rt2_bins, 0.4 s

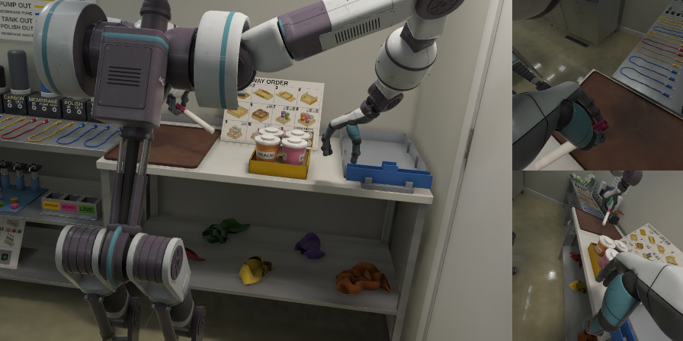R 446 -517 943, -1 0 -100, 58 82 0, 82, tips 21 7 153, 30 109 155, 6 109 155. L 731 106 982, 53 9 -84, 73 -55 40, 16, tips 21 -38 153, 30 -74 155, 6 -74 155. Base. Camera -1120 -403 1452, 93 10 -35, 13 -99 6

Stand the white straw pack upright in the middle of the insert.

0 128 128 128 128 128 128 79 128 128 128 128 128 128 128 128 128 116 74 168 150 90 84 252 128 128 128 128 128 128 128 128 128 128 128 128
